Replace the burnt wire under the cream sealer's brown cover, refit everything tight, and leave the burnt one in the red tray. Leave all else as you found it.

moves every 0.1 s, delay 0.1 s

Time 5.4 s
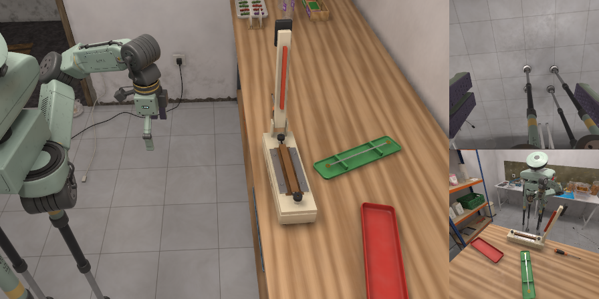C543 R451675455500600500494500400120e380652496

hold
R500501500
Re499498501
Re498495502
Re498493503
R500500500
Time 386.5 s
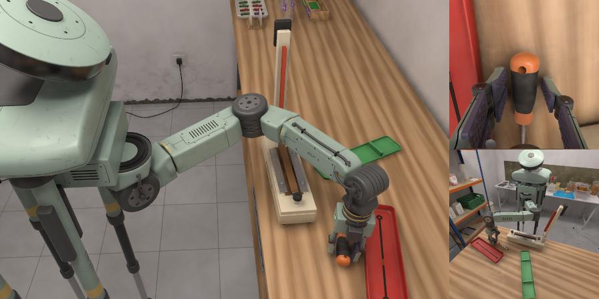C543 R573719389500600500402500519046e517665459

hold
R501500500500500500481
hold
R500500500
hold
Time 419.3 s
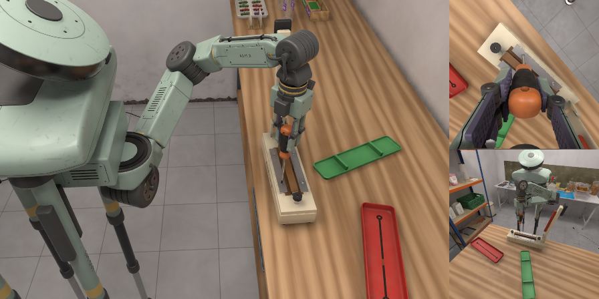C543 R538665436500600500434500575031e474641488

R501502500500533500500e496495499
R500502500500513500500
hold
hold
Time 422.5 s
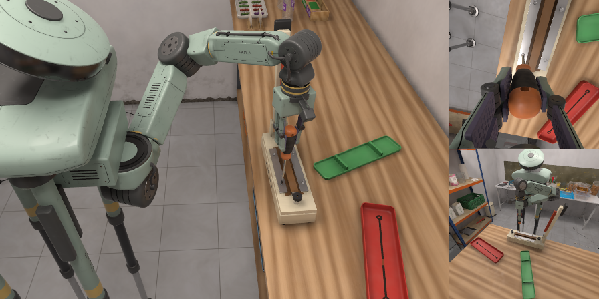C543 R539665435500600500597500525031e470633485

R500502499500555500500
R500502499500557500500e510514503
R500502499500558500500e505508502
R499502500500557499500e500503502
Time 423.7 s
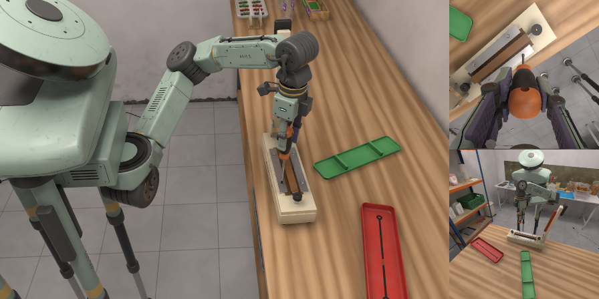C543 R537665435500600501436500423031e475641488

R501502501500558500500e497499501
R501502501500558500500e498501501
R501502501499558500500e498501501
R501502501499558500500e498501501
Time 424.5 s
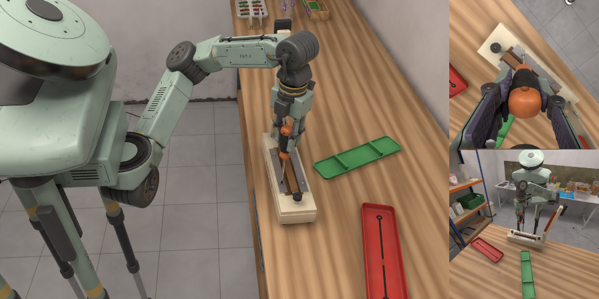C543 R538665435500600501434500575031e474641488

R501502500499533501500
R501502500499513500500
hold
hold
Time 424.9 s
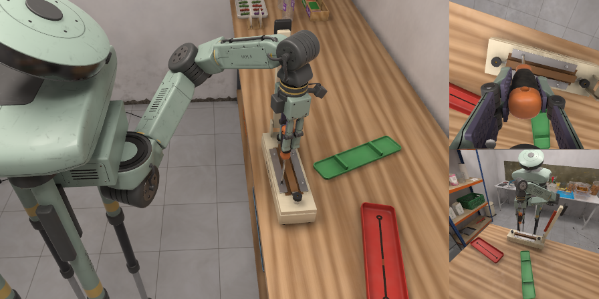C543 R538665436501600500468500595031e476643488

R500498500
R500494499500497500500
R500494499500477500500e491484495
R499497500500455500500e483475494
R499498500500446500500
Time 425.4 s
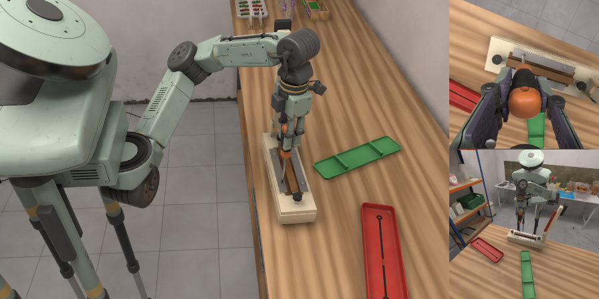C543 R538663435500600501446500584031e472637486

R499499499499444500500e489486496
R499500499499443500500e496497499
R499500500500443500500e501502501
R500500499500443500500e500499499
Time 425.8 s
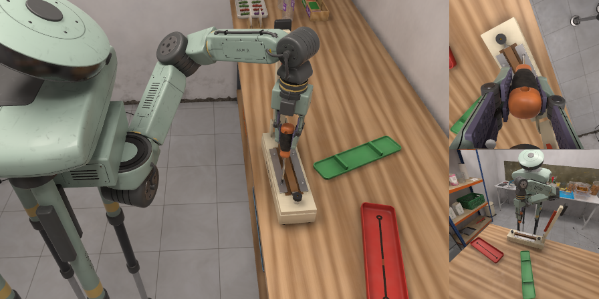C543 R537663435500600500403500526031e469633485

R500500498500444500500e500498499
R500499499500444500500e502501500
R500499499500443500500e503502500
R501500499500444500500e499498499
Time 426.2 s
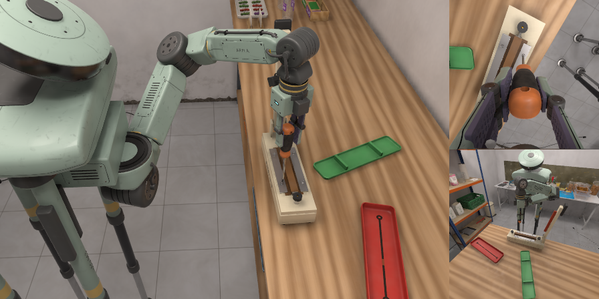C543 R537663435500600500423500436031e470634485

R501500499500443500500e499497499
R501500500500444500500e502501500
R501500500500443500500e502502500
R501500500500443500500e499498499
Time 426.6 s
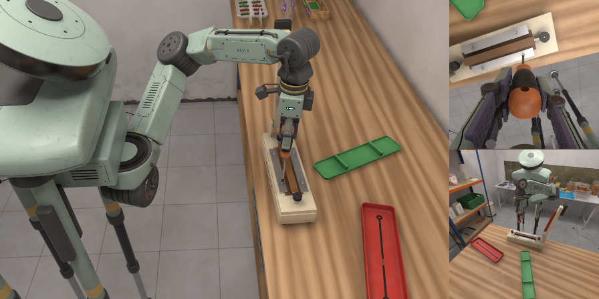C543 R538663434500600500488500401031e470633485

R501499500500444500500e499498499
R501499500500444500500e501502501
R501500500500443500500e501502501
R501500501500444499500e501502501
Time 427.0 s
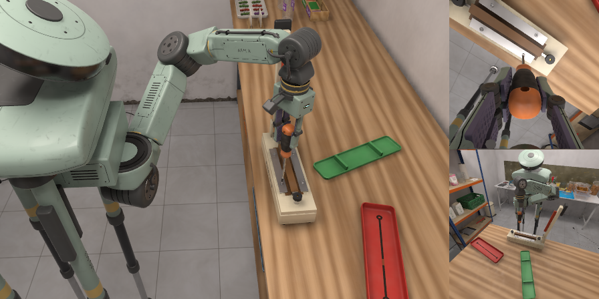C543 R538663434500600500567500426031e470633485

R501500501500442499500e499500500
R500500501500443500500e499500500
R500500501500448500500e499499500
R500504501500467500500
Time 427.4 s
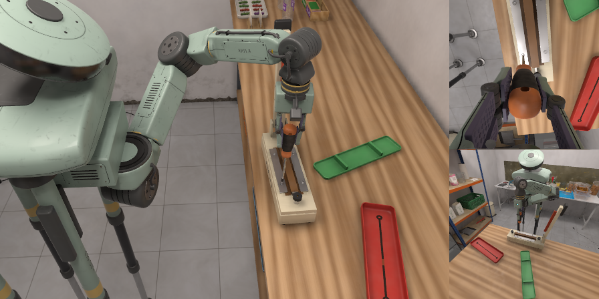C543 R539663435500600501600500502031e470633485

R500508500500492500500
R500506499500522500500
R500503500500545500500
R500502500500555500500e518525506
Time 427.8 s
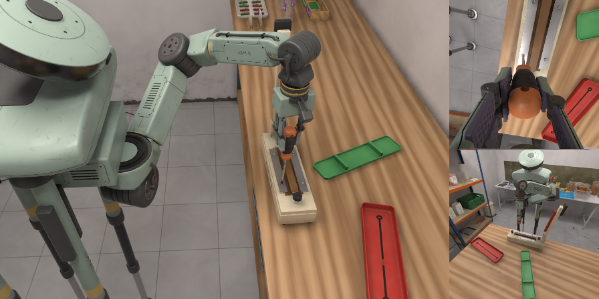C543 R538665435500600500599500517031e471635486

R500502500500556500500e509513503
R500502499500558500500e501502501
R500502499500557500500e500501500
R499502500500558500500e501502500
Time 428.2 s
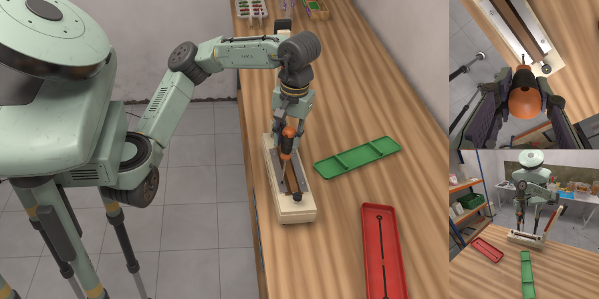C543 R538665434500600500579500439031e475641487

R499502500500557500500e498500501
R499502500500557500500e498500501
R500502500500556500500e498500501
R500502501500556500500e498500501
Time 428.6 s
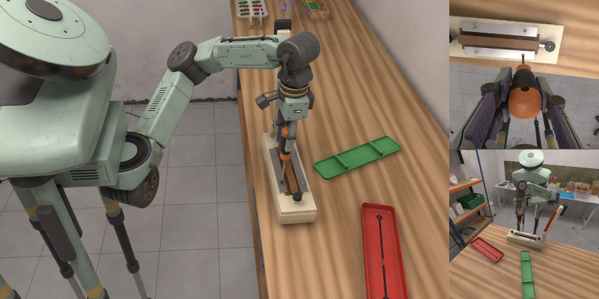C543 R538665434500600500494500400031e475641487

R500502501500558500500e497499501
R500502501500558499500e497500501
R500502501500558499500e500503501
R500502501500557500500e499502501
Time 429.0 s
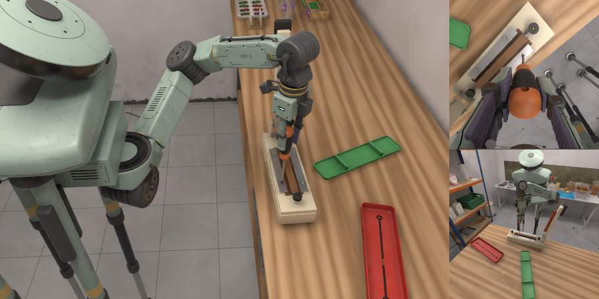C543 R537665435500600500427500431031e474641487

R501502500500557500500e498499501
R501502501500557500500e500502501
R501502501500557500500e500502501
R501502501500557500500e499501501
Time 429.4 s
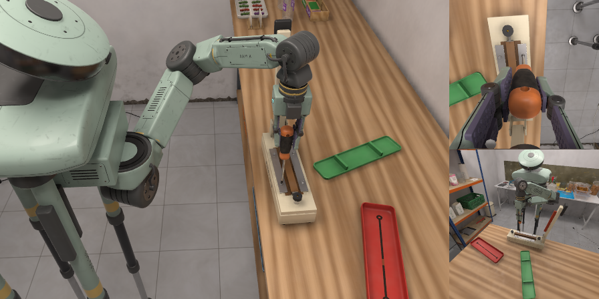C543 R537665435500600501401500510031e475641488

R501502500500557500500e500502501
R501502500500557500500e500502501
R502502500499554500500e497497500
R501502500499533500500
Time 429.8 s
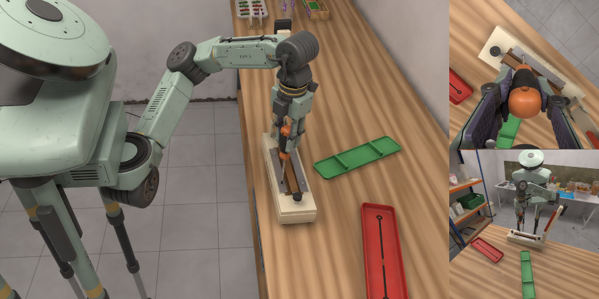C543 R538665435500600501442499582031e475642488

R500502500500511500500
hold
hold
R501498500
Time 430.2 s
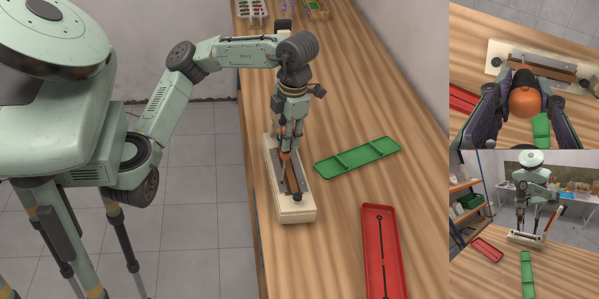C543 R538665435501600501468500595031e474641488

R500494499500497500500e498493497
R499494499500477500500e490483495
R499496500500455500500e483476493
R499498500499444500500e488483495
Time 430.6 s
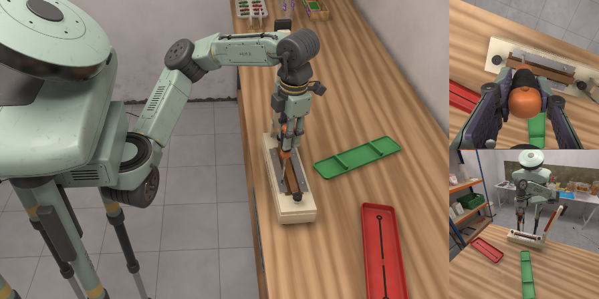C543 R538663435500600501455500590031e472638487

R499500499499444500500e497496499
R500501499500444500500e499498500
R500500499500444500500e500499499
R500499499500443500500e502501500
